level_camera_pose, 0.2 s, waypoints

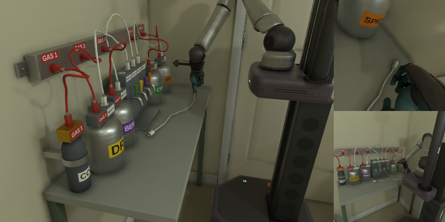R 148 457 1255, 8 99 -11, 5 11 99, 17, tips 17 24 106, 17 69 107, 6 44 74, -10 40 66, -22 39 60. Base. Camera 508, 0 41 91, 100 0 0
R537614564508599489505511599017t500500500i500500500m500500500r500500500l500500500 B500500500

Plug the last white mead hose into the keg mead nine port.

R538614567507599492527506596017i500500501
